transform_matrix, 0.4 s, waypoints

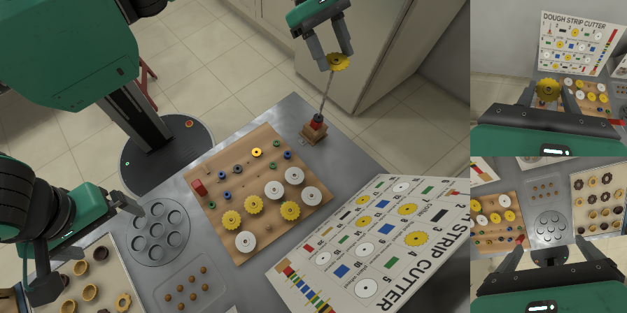R 603 -92 1047, 0 0 -100, 0 -100 0, 110. L 579 455 1066, 74 -3 -67, -4 -100 0, 52. Camera 816 95 1457, -42 15 -90, 57 81 -13
right matrix: 1.000 0.000 -0.002 0.603 0.000 -1.000 -0.002 -0.092 -0.002 0.002 -1.000 1.047; gripper: 0.110
left matrix: 0.668 -0.040 0.743 0.579 -0.024 -0.999 -0.032 0.455 0.744 0.004 -0.668 1.066; gripper: 0.052

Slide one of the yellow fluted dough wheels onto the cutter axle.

right matrix: 1.000 0.000 -0.001 0.603 0.000 -1.000 -0.001 -0.092 -0.001 0.001 -1.000 1.047
left matrix: 0.668 -0.040 0.743 0.579 -0.024 -0.999 -0.032 0.456 0.744 0.003 -0.668 0.935; gripper: 0.042
